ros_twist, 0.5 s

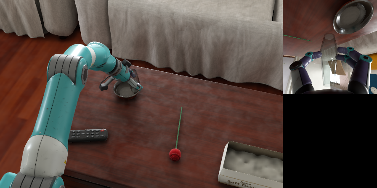R 656 -20 110, 43 -40 -81, 67 74 -1, 31, tips 0 -25 108, 10 22 109, -10 19 109. Camera -274 -364 1124, 64 22 -74, 30 -95 -2

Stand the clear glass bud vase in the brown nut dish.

twist: {linear: {x: 0.066, y: 0.079, z: -0.051}, angular: {x: -0.01, y: -0.02, z: 0.35}}
gripper: {position: 0.017}
thumb: {thumb_x: 0.000, thumb_y: 0.000, thumb_z: 0.000}
index: {index_x: 0.000, index_y: 0.000, index_z: 0.000}
middle: {middle_x: 0.000, middle_y: 0.000, middle_z: 0.000}
